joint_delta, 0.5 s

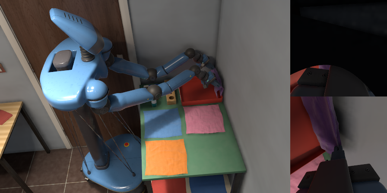R joints -29 68 32 -25 -58 -56, 832 106 923, 74 0 -67, 67 0 74, 2. L joints 9 49 70 6 -72 82, 832 304 923, 74 0 -67, 67 0 74, 3. Torso joints 497. Base. Camera 418 -1282 2217, -5 72 -69, 99 -3 -11

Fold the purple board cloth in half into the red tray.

R498465533505494500499 L502472512501506496501 B500500500
